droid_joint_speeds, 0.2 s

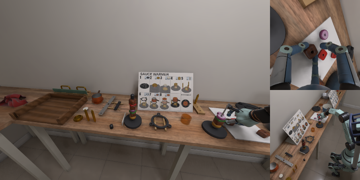R joints 48 18 90 52 39 -7, 517 -395 44, 62 -13 -78, 21 -93 32, 36, tips 0 -28 146, 21 12 145, -23 14 146. Torso joints 67. Base. Camera 100 210 478, 88 0 -47, 0 -100 0

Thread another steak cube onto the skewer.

[0.01, -0.03, -0.03, -0.05, 0.04, 0.06, 0.85, 0.000, 0.000, 0.000, 0.000, 0.000, 0.000, 0.000, 0.000, 0.000, 0.000, 0.000, 0.000, 0.00]
